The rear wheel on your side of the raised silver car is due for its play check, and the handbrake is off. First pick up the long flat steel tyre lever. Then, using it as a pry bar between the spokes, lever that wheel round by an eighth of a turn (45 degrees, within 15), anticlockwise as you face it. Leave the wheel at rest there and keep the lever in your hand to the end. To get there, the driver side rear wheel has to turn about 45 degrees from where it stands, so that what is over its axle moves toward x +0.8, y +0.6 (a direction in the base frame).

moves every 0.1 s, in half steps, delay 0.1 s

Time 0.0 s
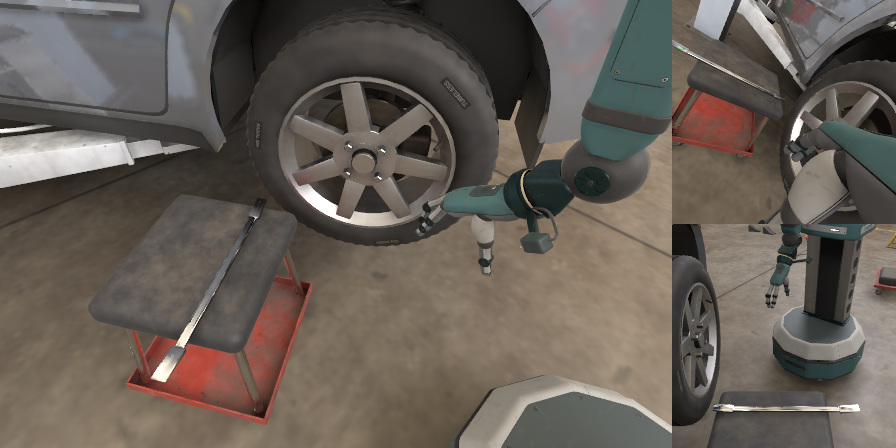C544 R550605347499600500430500572096t515488623i521606624m504606625e572465330

hold
R500504500
R500516500e500516500
R500530500e502530500
R500542500e500542500
R500552500e495552505
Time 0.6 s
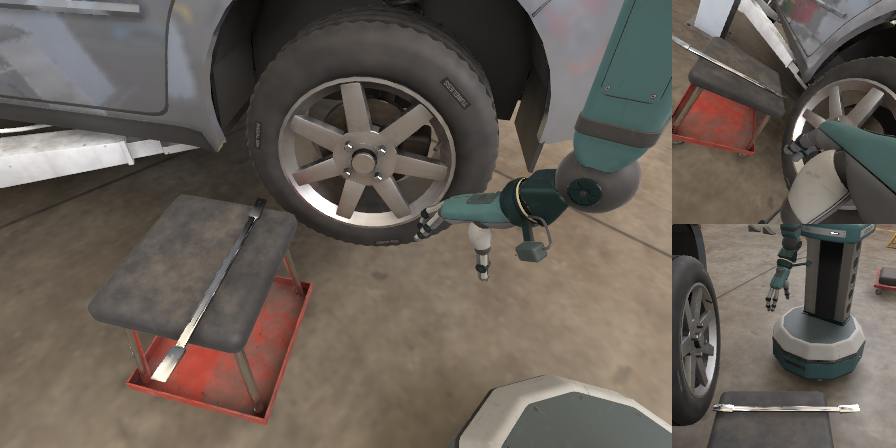C544 R550610347499600500430500572096t515488623i521606624m504606625e571468330

R500554500e495554505
R500546500e498546500
R500540500e502540500
R500542500e500542500
R500542500e500542500
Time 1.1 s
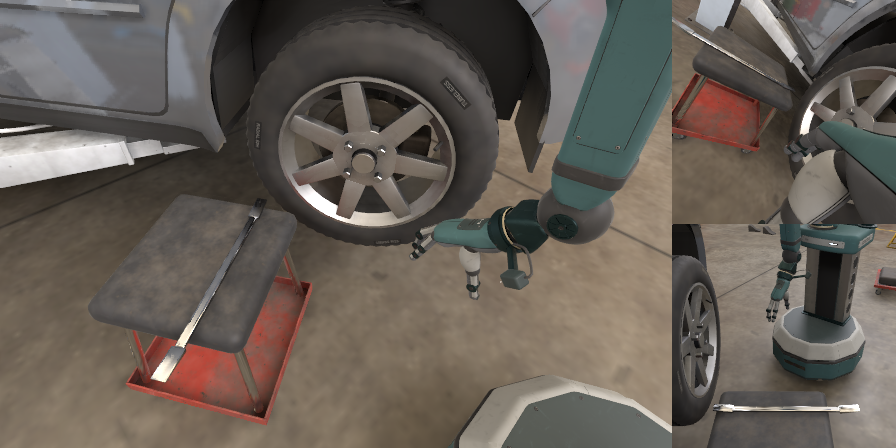C544 R550622347499600500430500572096t515488623i521606624m504606625e571481331

R500542500e500542500
R500540500e502540500
R500542500e502542500
R500534500e505534495
R500522500e507522494
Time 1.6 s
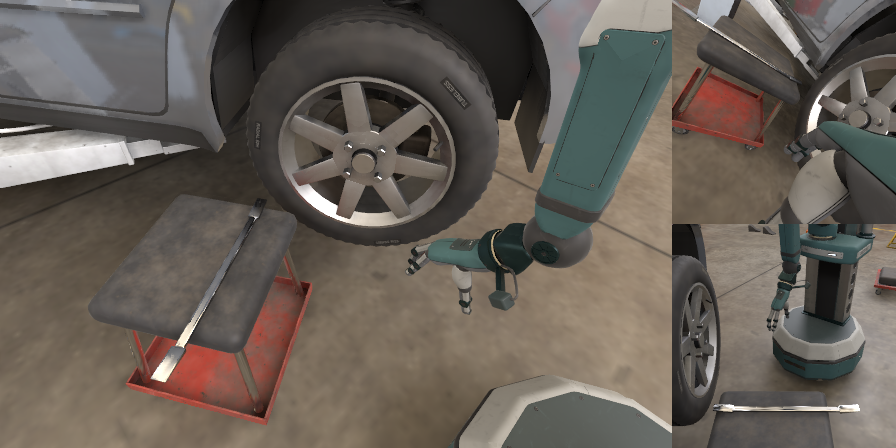C544 R550634347499600500430500572096t515488623i521606624m504606625e571492331

hold
hold
hold
hold
hold
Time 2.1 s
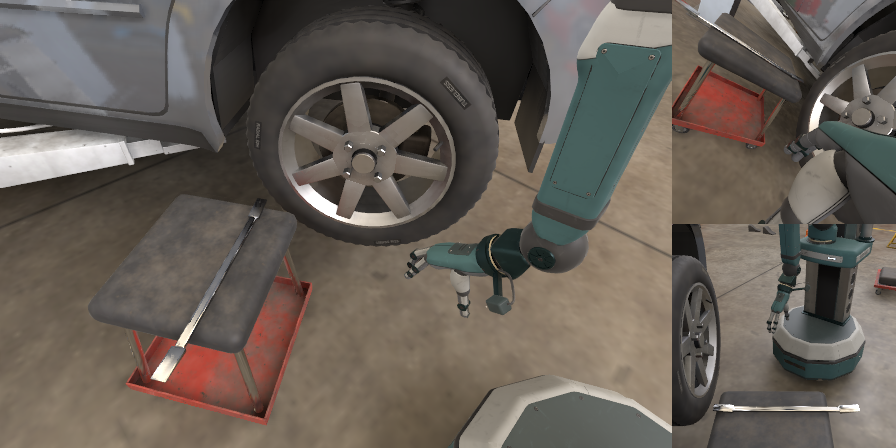C544 R550635347499600500430500572096t515488623i521606624m504606625e572494330

R491494498500498498500
R481488496497494497500
R463480492497492497500
R448476489498488498500
R429470485500484500500
R414468480501482504500
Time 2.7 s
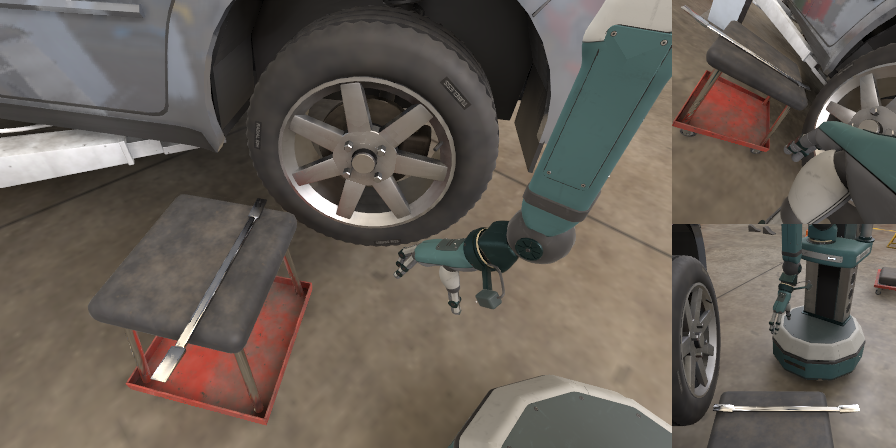C544 R543632345501600498426502567096t515488623i521606624m504606625e571490325

R405468476504482507500
R400470475507482511500
R398472474507482513500
R397476472507484515500
R397480472508486517500
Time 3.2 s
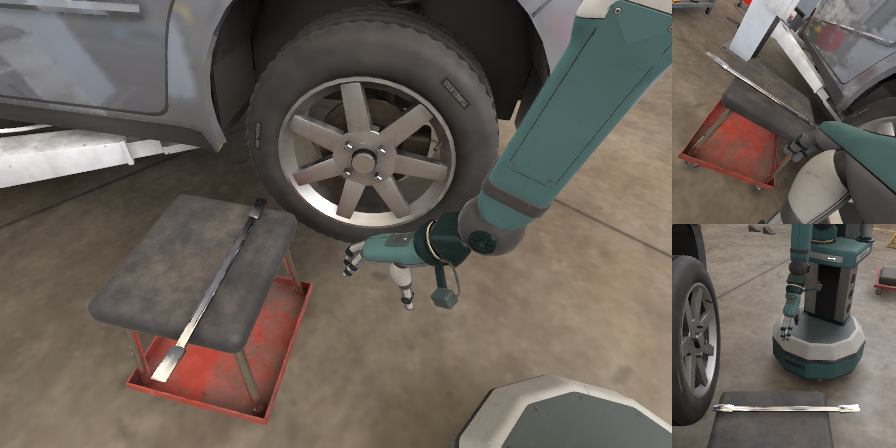C544 R518624340495600502416495554096t515488623i521606624m504606625e567487315

R397484472506486517500
R397488472506486519500
R397490472506486519500
R397496472506488519500
R397500472507488521500
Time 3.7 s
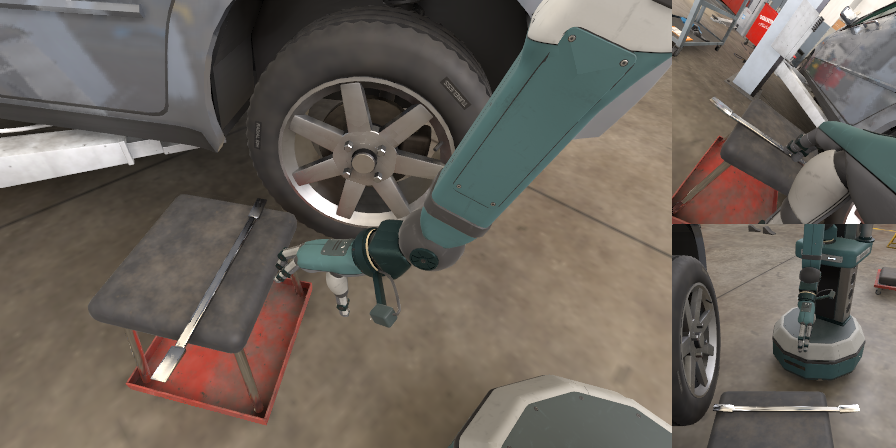C544 R491619334480598506412479542096t515488623i521606624m504606625e559492308

R397506472507490521500
R397514472504490520500
R399526471504490518500
R404538472503492516500
R415550476503492514500
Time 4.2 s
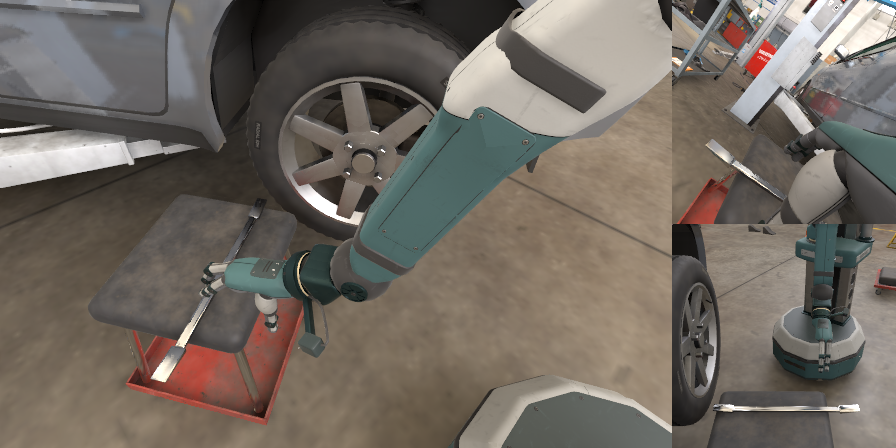C544 R464622327464593508413463532096t515488623i521606624m504606625e548506304

R426558480503494512500
R446560485502496508500
R463556490499498506500
R478544495
R487532497500500502500
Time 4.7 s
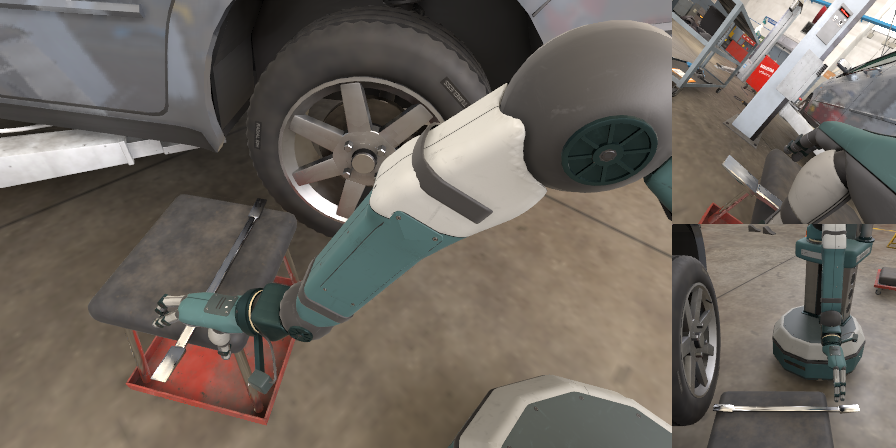C544 R446635322456590508415456527096t515488623i521606624m504606625e540526302

R494516499
hold
hold
R502500500
R502500500500500500500
R500500500t518509502i501507497m500503500
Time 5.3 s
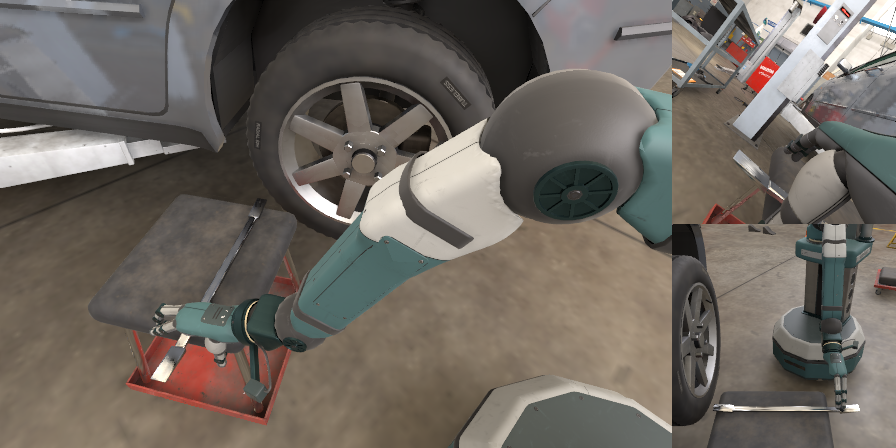C544 R444640322455589507415455527096t515488623i521606624m504606625e539531302

Rt548539497i502520490m500516497
Rt560569479i504529482m500529491
Rt539590459i505532475m500538481
Rt501582454i504521481m500531480
Rt482553469m500516488
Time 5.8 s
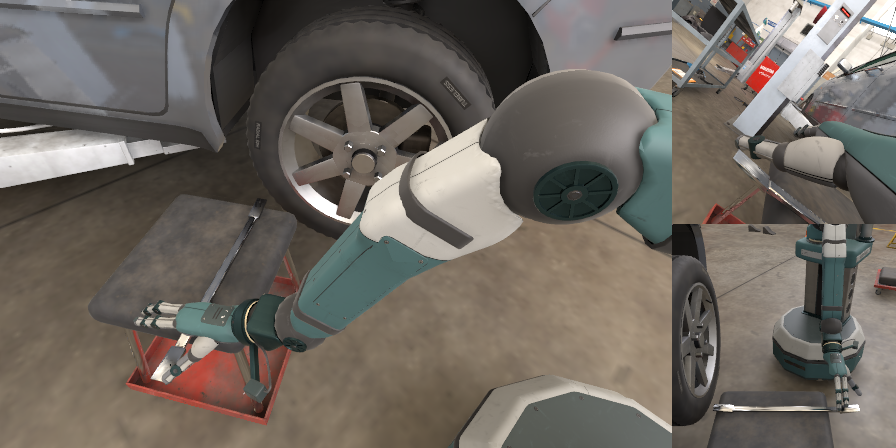C544 R444640322455589507415455527060t580564598i525636605m504641613e539531302

Rt480526485i501504496m500505495
Rt490508496i499493505m501497503
Rt498500501i498472513m501479512
Rt503496503i497451509m501454514
Rt504495503i498450497m500444504
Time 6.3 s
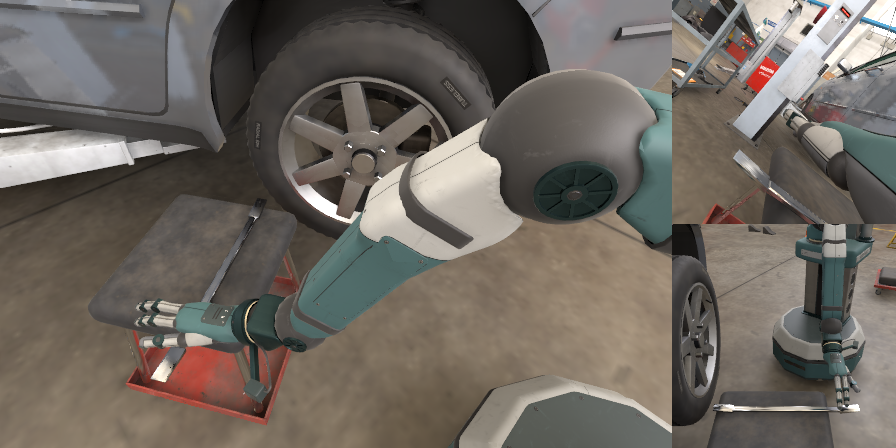C544 R444640322455589507415455527015t559601576i525623612m505638613e539531302

Rt504496503m500455494
Rt503497502
Rt502498501
hold
R500502500
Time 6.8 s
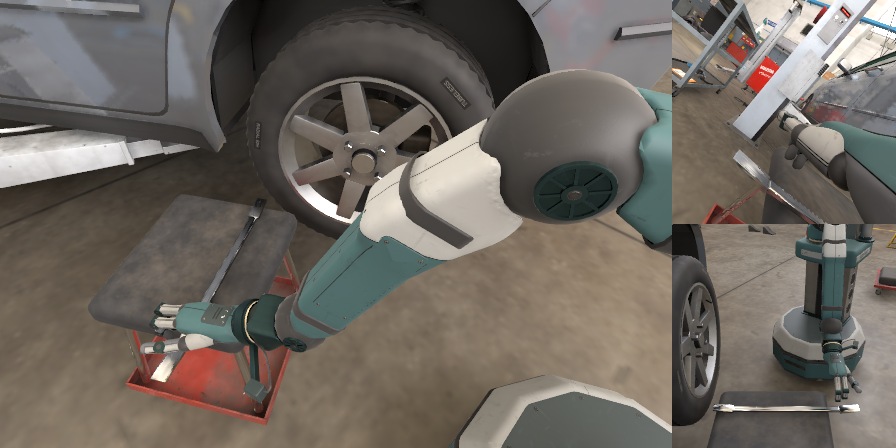C544 R444640322455589507415455527000t564596580i524581605m505584611e539531302

R494510501
R489518505
R481530506
R477540507
R475546508
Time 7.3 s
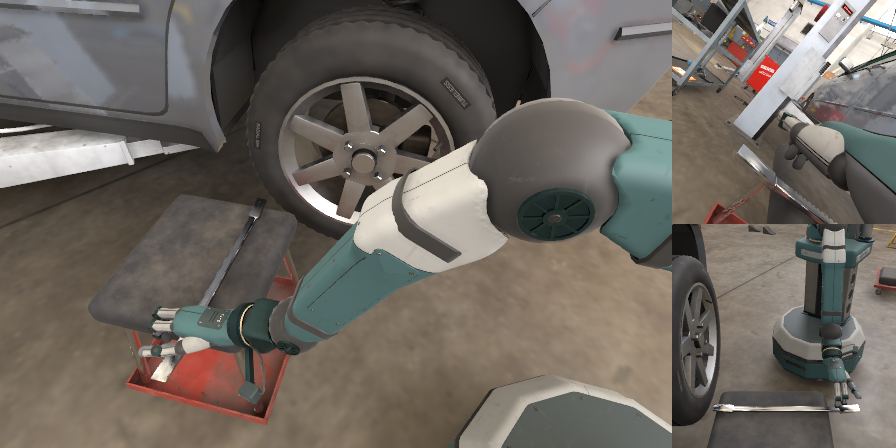C544 R441645322456589507415455527000t564596580i524581605m505584611e538536302

R479542507
R486538503
R494534501
R503528497
R509520496
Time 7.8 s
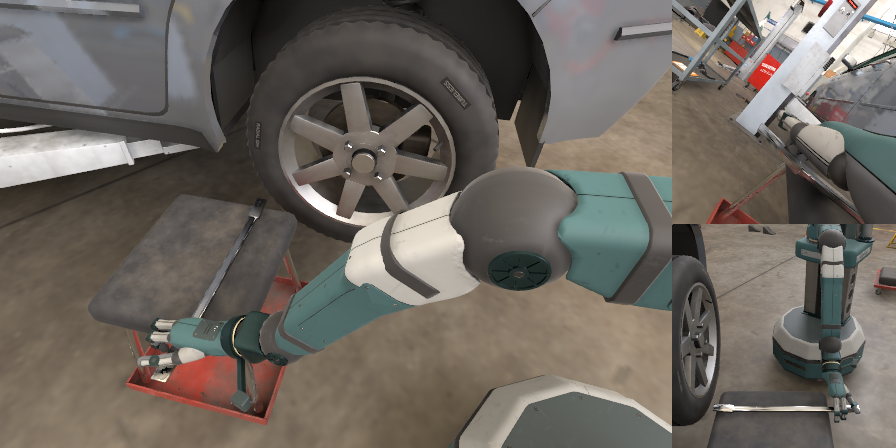C544 R437655323456589507415455527000t564596580i524581605m505584611e538550302

R507510496
hold
hold
hold
Ri499486493m500486492
hold
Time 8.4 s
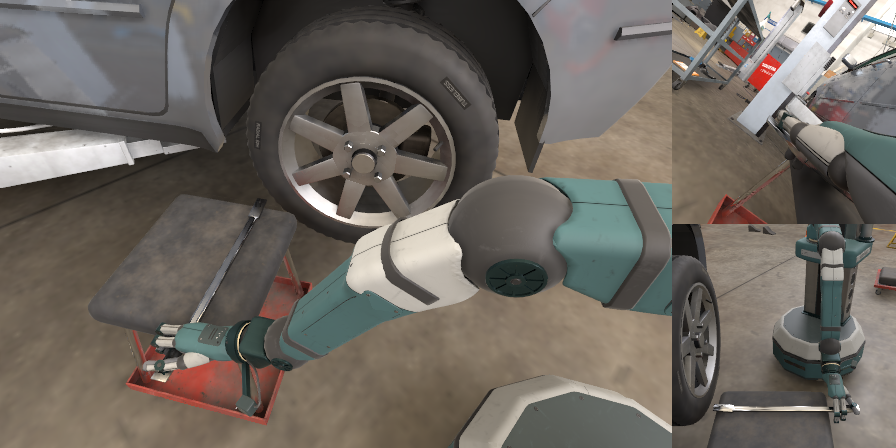C544 R439657323455589507415455527000t564596580i524581605m505584611e538552302

Ri499488492m500486492
Ri500490491m500488490
Rm500489490
Ri500501502m500491489
Rm500493489
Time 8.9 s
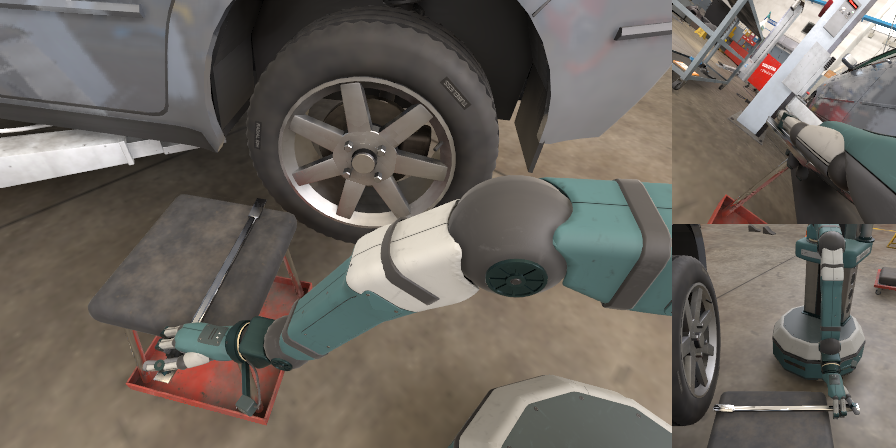C544 R439657323455589507415455527000t564596580i523562592m505561595e538552302

Rm500494489
Rm500493488
Ri500498498m500500499
Rt499501500i500497497m500499499
Rt498501500i500496497m500499498
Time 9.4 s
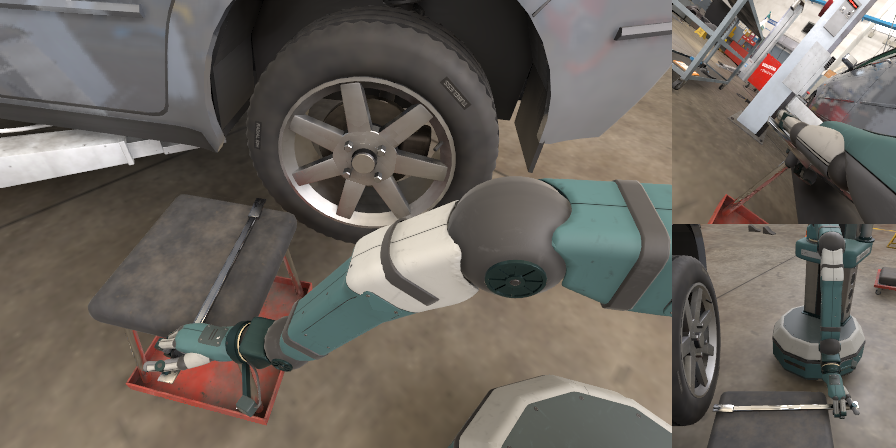C544 R439657323455589507415455527000t564596580i523565597m505554584e538552302

R500498502t496502499i500496496m500499497
Ri500495495m500498496
Rt496502499i500495495m500499496
Rt495502499i500496496
Rt495502499i500497496m500499496
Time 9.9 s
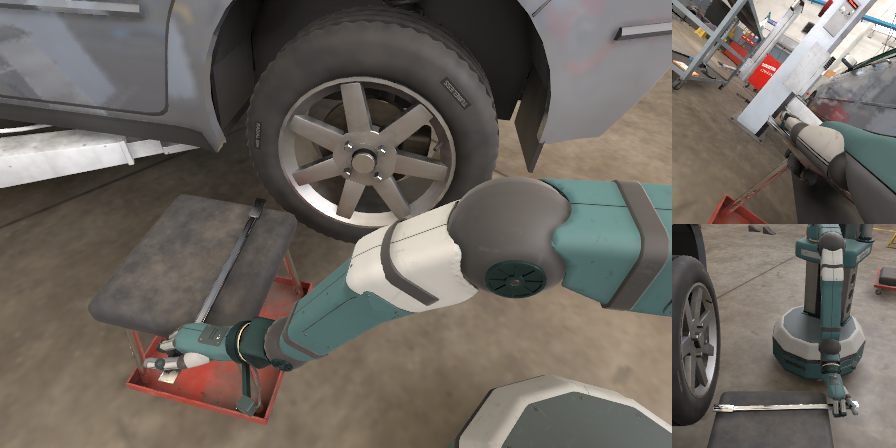C544 R439657323455589507415455527000t560598579i523559590m505551581e538552302

Ri500497496m500499496
Ri500497496m500499496
Rt499500500i499498496m500499496
R500492500i499498496m500499496
R502480500t499500500i500498496m500499496
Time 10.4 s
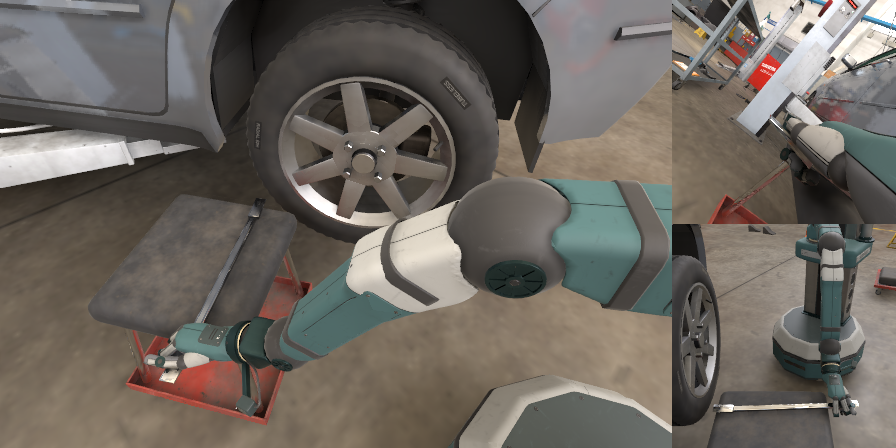C544 R439657323455589507415455527000t555600578i522554584m505550577e538552302

R504462501502500500500t502499501i500498496m500499496
R509442502t505498501i500498496m500499496
R515424503504500499500t508497502i500498496
R526406505t509496502m500500495
R535396509506500499500i500498496
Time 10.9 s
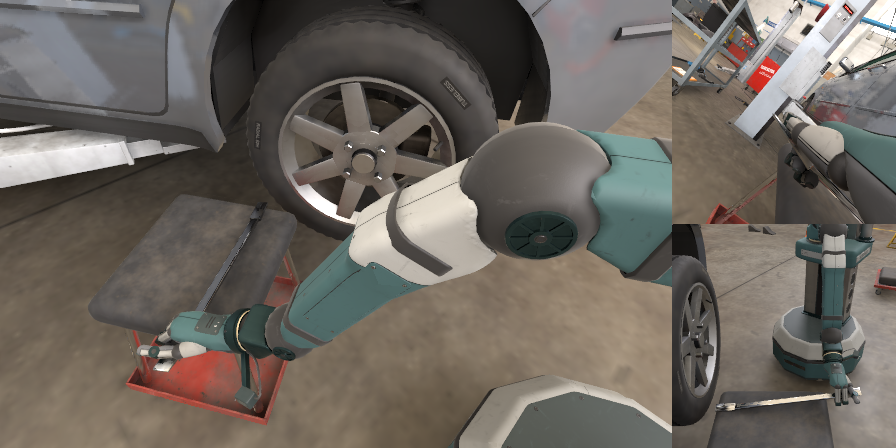C544 R441644322455589507415455527000t558600578i522551580m505547579e538540302

R541392511510498498500m500501492
R548392512511498495500i500499495
R552396511511498495500i500499495m500501492
R554398513511498495500
R556400512511498495500i500499495
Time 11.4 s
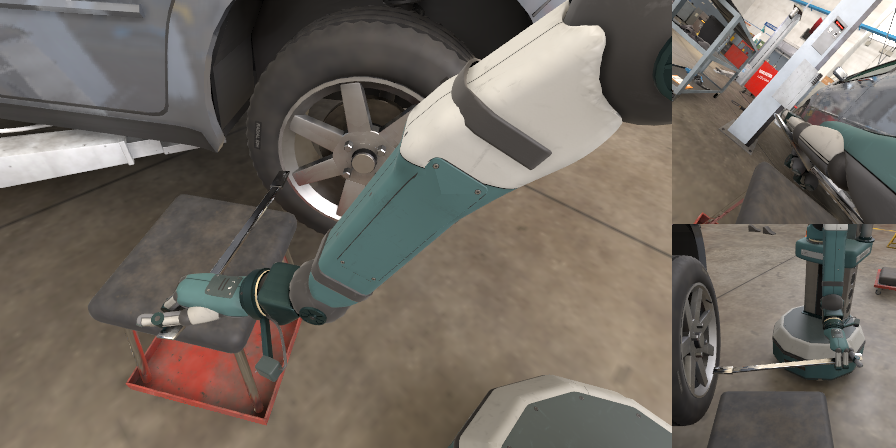C544 R452618321455589510415454525000t561599578i522550579m505545578e544512301

R556400512511498495500i500499495m500502492
R558400512511498495500
R556402514511498495500m500502492
R556402514511498495500i500499495m500502492
R550408513
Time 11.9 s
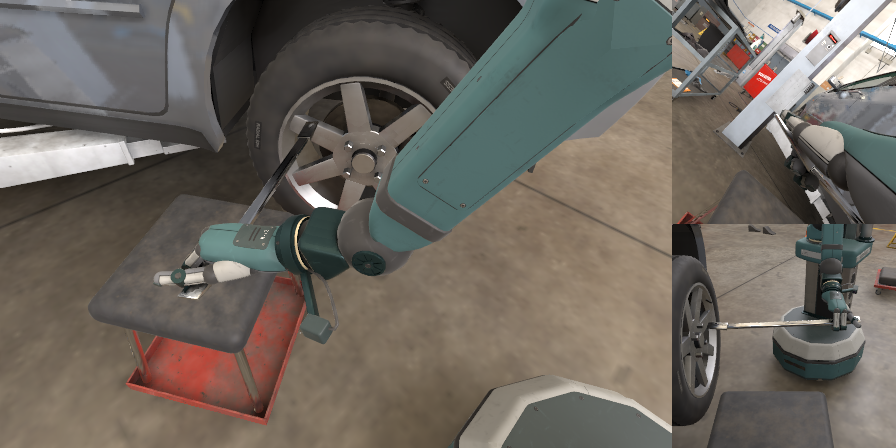C544 R465593321456589514414454522000t561599578i522548578m505543577e559488298

R539418512509500496500m500502492
R527436512i500499495
R517454513m500502492
R509470512
hold
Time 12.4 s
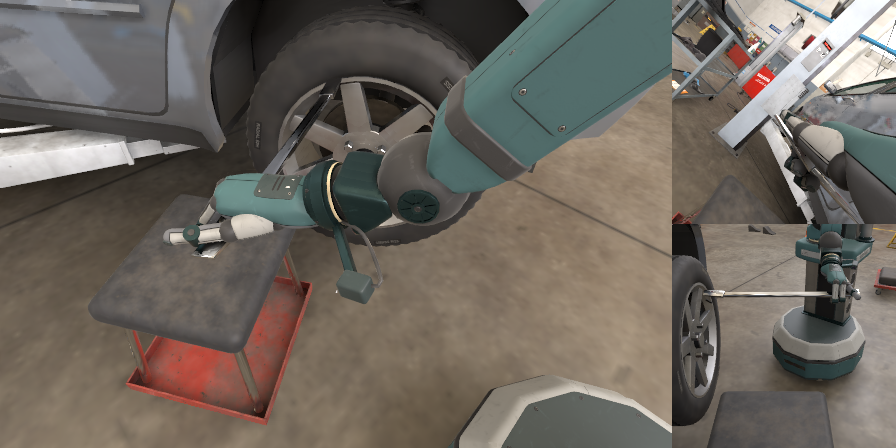C544 R472577321457589516413454521000t562598578i522547577m505542576e573475295

R505494511507498496500i500499495m500502492
R505496511509498496500
hold
R505496511508500498500
hold
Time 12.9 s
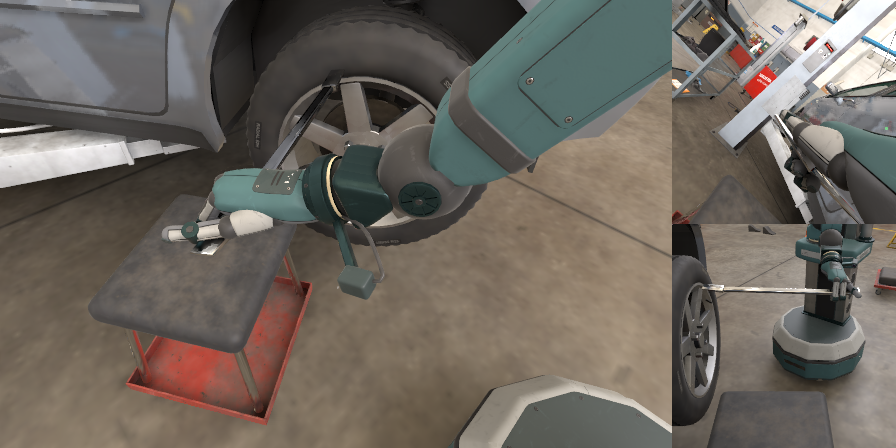C544 R472576321458589517413455519000t562598578i522546576m505542575e574474295

R505498511507500496500
R505496511
hold
hold
hold
